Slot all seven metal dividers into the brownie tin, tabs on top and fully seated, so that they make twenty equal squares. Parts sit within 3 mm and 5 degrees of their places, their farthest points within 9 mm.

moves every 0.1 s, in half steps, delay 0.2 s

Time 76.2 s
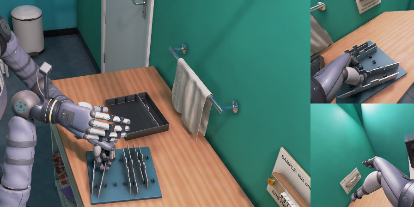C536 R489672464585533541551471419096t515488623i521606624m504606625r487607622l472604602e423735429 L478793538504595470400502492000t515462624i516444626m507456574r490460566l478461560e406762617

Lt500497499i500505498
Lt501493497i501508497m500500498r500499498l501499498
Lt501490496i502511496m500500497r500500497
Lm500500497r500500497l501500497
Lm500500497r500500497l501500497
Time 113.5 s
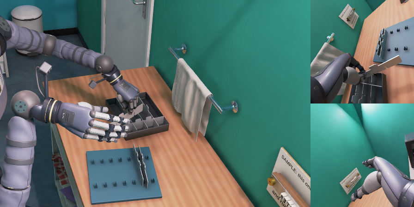C536 R489672464585533541551471419096t515488623i521606624m504606625r487607622l472604602e423735429 L500772600518598506421511560000t515460624i517448625m506455563r490457556l478458551e407734656

L547502590499536498500
L542510579499534498500
L533520561500528500500
L520528540500518500500
L508524518t502491497
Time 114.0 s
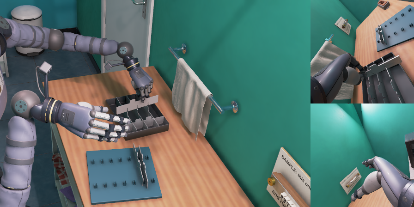C536 R489672465585534541551471419096t515488623i521606624m504606625r487607622l472604602e423735429 L512774623519598498444512582000t515460624i517448625m506455563r490457556l478458551e413727657

L501516504
L499508498502500499500
L499504498
hold
hold
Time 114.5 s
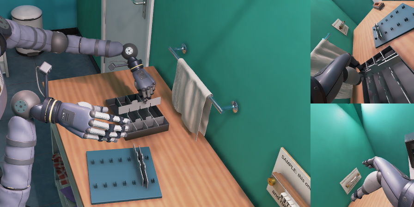C536 R489672464585533541551471419096t515488623i521606624m504606625r487607622l472604602e423735429 L514778626519598498448512585000t516460624i517448625m506455563r490457556l478458551e417729653

hold
L496514501
L497528503
L496532501497500499500
L498526501
L498520501
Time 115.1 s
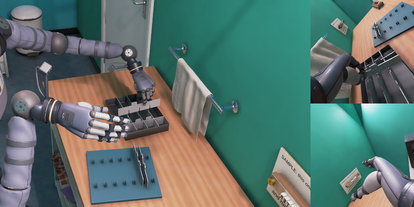C536 R489672464585533541551471419096t515488623i521606624m504606625r487607622l472604602e423735429 L513781627519598498448512585000t516461624i517448625m506455563r490457556l478458551e416730653

L497514499
L497508499
L497504499
hold
L500500500
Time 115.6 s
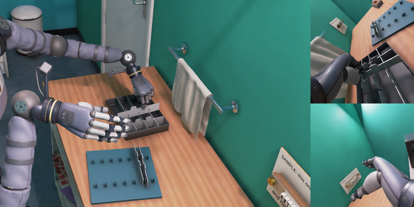C536 R489672464585534541551471419096t515488623i521606624m504606625r487607622l472604602e423735429 L513786626520598497448513585000t516461624i517448625m506455563r490457556l478458551e416732651

hold
hold
L500502500499500503500
L501504502499500504500
L501506502498500505500
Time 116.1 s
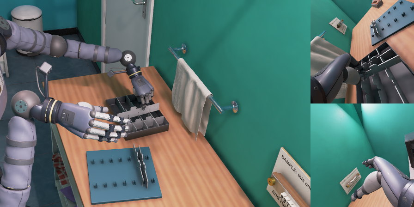C536 R489672464585534541551471419096t515488623i521606624m504606625r487607622l472604602e423735429 L513787626520598497448513585000t516461624i517448625m506455563r490457556l478458551e416732651

L502508499498498505500
L503514501498498505500
L503520501498500505500
L503524501498500505500
L503524501499500504500
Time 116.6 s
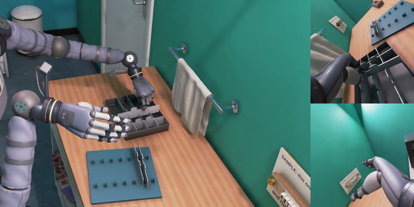C536 R489672464585534541551471419096t515488623i521606624m504606625r487607622l472604602e423735429 L513789627515599495447512584000t515460624i517448625m506455563r490457556l478458551e418732649

L501522502
L500516500
L500510500
L500504500
hold
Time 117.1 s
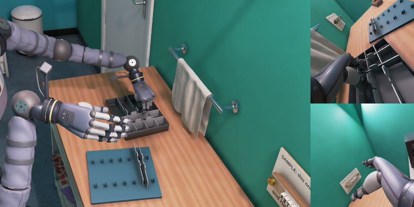C536 R489672464585534541551471419096t515488623i521606624m504606625r487607622l472604602e423735429 L513795627512599494447512584000t516460624i517448625m506455563r490457556l478458551e421733646

hold
hold
L500502500498500501500t501496499i500504499
Lt500501500i500501500
Lt500502500i500499500
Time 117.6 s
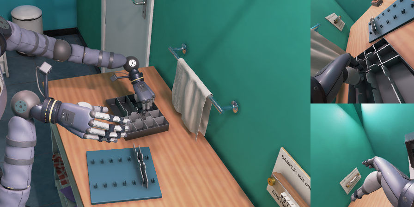C536 R489672464585533541551471419096t515488623i521606624m504606625r487607622l472604602e423735429 L513795627513599494447512584000t516460624i517448625m506455563r490457556l478458551e421734645

Lt500503500i500497500
L500502500
Li500498500
Li500497500m500502503r500502504l500501503
Li499497500m500503504
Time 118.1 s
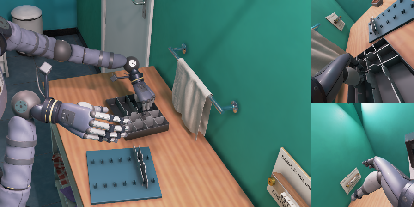C536 R490673464585534541551471419096t515488623i521606624m504606625r487607622l472604602e423735429 L513796627512599493447512584000t515464624i517445625m506455563r490457556l478458551e421734645

L500488500m500501507r500502507l501502506
L500468500i499498500r500500504l501501503
L499446498m500500504r500500504l500500503
L499432496502498499500m500500502l500500502
L500438481503490501500t500501500m500500502r500500502
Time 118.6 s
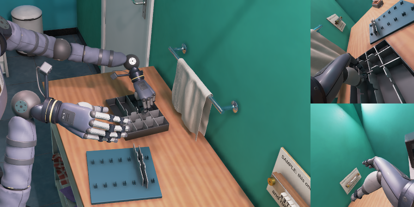C536 R490672464585534541551471419096t515488623i521606624m504606625r487607622l472604602e423735429 L514791627512599493447512584000t515464624i516442625m507457570r490459563l478460556e421733646

L500456458503478501500m500500502
L502478436503468501500m500499502r500501501l501500501e483496518
L501492428503464501500r500501501
L500498426504464501500
L501500423504464501500l500501501
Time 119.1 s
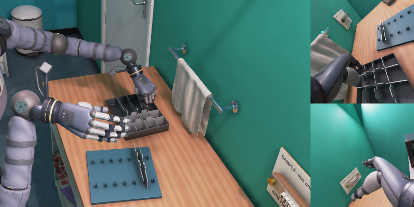C536 R489673464585533541551471419096t515488623i521606624m504606625r487607622l472604602e423735429 L514780617512599498433510574001t515465624i516441625m507457574r490459565l479460558e417730652

L501500423503462501500
L502500425503462501500
L502500425504462501500
L503498427504462501500
L503500427504462501500
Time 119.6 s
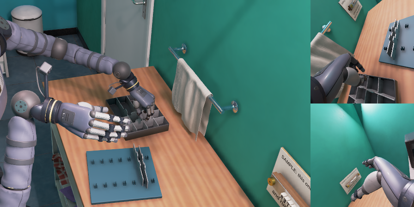C536 R489672464585534541551471419096t515488623i521606624m504606625r487607622l472604602e423735429 L514780597511599506412506548001t515465624i516441625m507456574r490460566l479461560e419733648

L503500427504462501500
L502500425504464499500
L503498427504464499500
L503500427504462501500
L503500427505462502500
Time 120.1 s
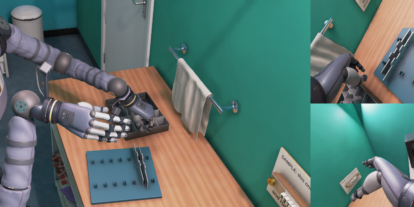C536 R489672464585534541551471419096t515488623i521606624m504606625r487607622l472604602e423735429 L514779578507599512401505516001t515465624i516441625m507456574r490460566l479461560e426741632

L502500425504464501500
L503500427506464500500
L502504432504466501500
L502510442504472501500e520486421
L501514460503480501500
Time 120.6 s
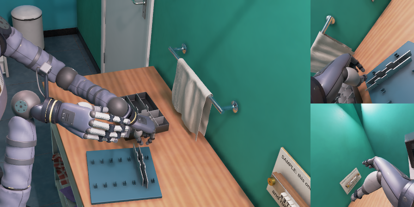C536 R489672464585534541551471419096t515488623i521606624m504606625r487607622l472604602e423735429 L515780559501598518402504482001t515465624i516441625m507456574r490460566l479461560e434743608

L500516481502490499500
L500514494500496500500
L500510500
hold
hold
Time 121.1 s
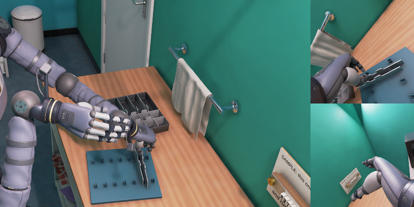C536 R489672464585533541551471419096t515488623i521606624m504606625r487607622l472604602e423735429 L515783551498598519405504470001t515465624i516441625m507456574r490460566l479461560e437741594

hold
L498514501
L498528501
L500532500
L500528500
L500518500
